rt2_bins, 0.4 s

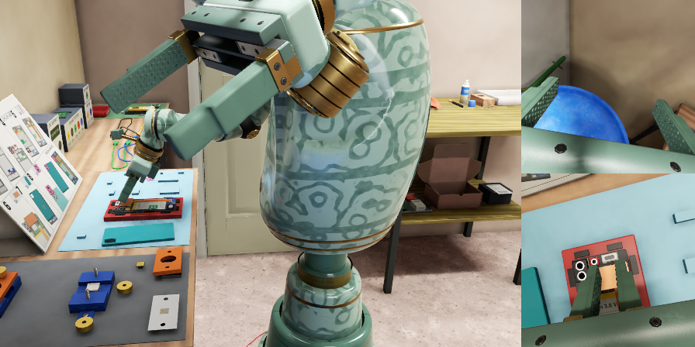R 500 -130 44, 49 8 -87, 16 -99 0, 18. L 203 610 451, 70 52 -50, 61 -79 2, 110. Base. Camera 113 918 531, 4 -93 -37, -100 -4 1

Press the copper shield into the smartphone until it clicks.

0 128 128 116 128 128 128 214 128 128 128 128 128 128 0 128 128 128
